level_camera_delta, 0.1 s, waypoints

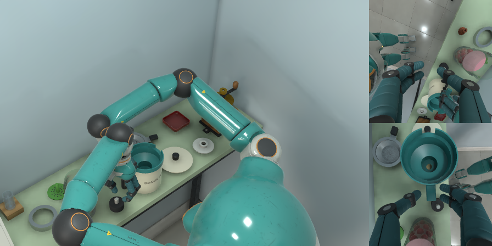R -107 1329 1192, 30 93 22, 69 -5 -72, 36, tips 0 -27 145, 12 26 147, -12 26 147. L -104 1249 1008, 0 100 0, -88 0 47, 25, tips 0 22 145, 12 -21 146, -12 -21 146. Base. Camera 1477, 5 69 72, 100 -7 0

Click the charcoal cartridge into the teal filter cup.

R512467552500500501501t500499500i500501500m500499500 L499505506500501500501t500500500i500500500m500500500 B500500500
